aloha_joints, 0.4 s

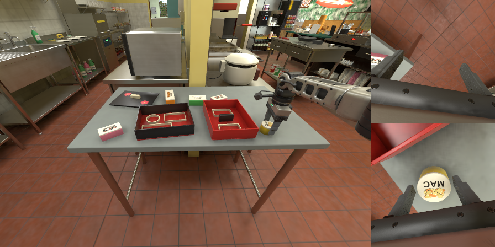R joints 86 42 -97 42 -85 82 -75, 569 -428 34, 0 0 -100, 96 -26 0, 74. L joints 116 79 -89 102 -79 115 -130, 360 420 250, 0 0 -100, -43 90 0, 110. Torso joints 405. Base. Camera 126 -9 431, 78 -8 -62, -10 -99 0
[2.027, 1.384, -1.547, 1.776, -1.380, 2.014, -2.262, 1.00, 1.509, 0.731, -1.694, 0.727, -1.476, 1.430, -1.311, 0.67, 0.405, 0.000, 0.000, 0.000]

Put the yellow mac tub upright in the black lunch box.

[2.027, 1.384, -1.547, 1.776, -1.380, 2.014, -2.261, 1.00, 1.495, 0.724, -1.693, 0.717, -1.475, 1.416, -1.315, 0.67, 0.405, 0.000, 0.000, 0.000]
